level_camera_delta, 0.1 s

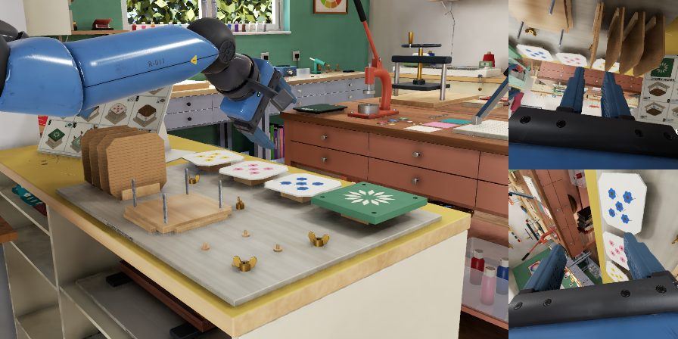R 34 145 881, 44 58 69, -43 81 -40, 80. L -306 120 909, 55 71 45, -63 0 78, 26. Base. Camera 1163, -1 25 97, 100 2 0

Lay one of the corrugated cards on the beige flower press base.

R500516500 L499516501 B500500500
